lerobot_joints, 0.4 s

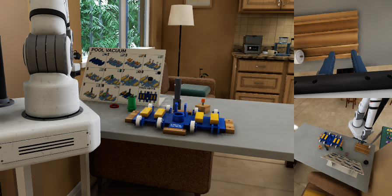R joints -72 18 139 -2 22 27, 169 321 921, 1 0 -100, 72 -69 1, 36. Torso joints 534. Base. Camera -60 -752 1169, 48 84 -24, 87 -49 2
{"j1.pos": -71.8, "j2.pos": 18.5, "j3.pos": 139.1, "j4.pos": -1.9, "j5.pos": 22.3, "j6.pos": 27.4, "grip.pos": 33, "t1.pos": 534.4, "forward.pos": 0.0, "left.pos": 0.0, "turn_left.pos": 0.0}

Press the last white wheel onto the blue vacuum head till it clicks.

{"j1.pos": -86.5, "j2.pos": 22.1, "j3.pos": 132.0, "j4.pos": -0.6, "j5.pos": 25.8, "j6.pos": 40.9, "grip.pos": 33, "t1.pos": 534.4, "forward.pos": 0.2, "left.pos": 0.0, "turn_left.pos": 0.0}
